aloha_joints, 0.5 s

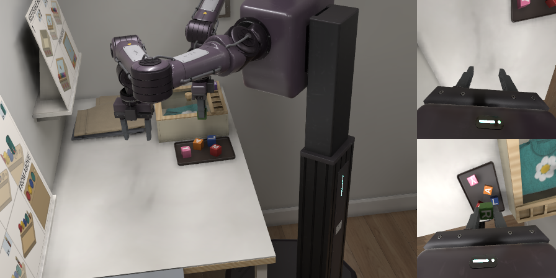R joints 105 -4 -111 107 -65 8 -9, 315 77 155, 0 0 -100, 50 -87 0, 29. L joints 132 83 -136 125 -84 2 68, 352 360 197, 0 0 -100, -88 -47 0, 58. Torso joints 786. Base. Camera -719 1446 1096, 51 -69 -52, -82 -57 -5
[2.313, 1.455, -2.369, 2.179, -1.475, 0.030, 1.180, 0.53, 1.824, -0.074, -1.929, 1.872, -1.136, 0.131, -0.163, 0.26, 0.786, 0.000, 0.000, 0.000]

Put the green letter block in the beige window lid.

[2.313, 1.457, -2.369, 2.179, -1.475, 0.029, 1.179, 0.53, 1.909, 0.075, -1.991, 1.982, -1.079, 0.159, -0.597, 0.00, 0.786, 0.000, 0.000, 0.000]
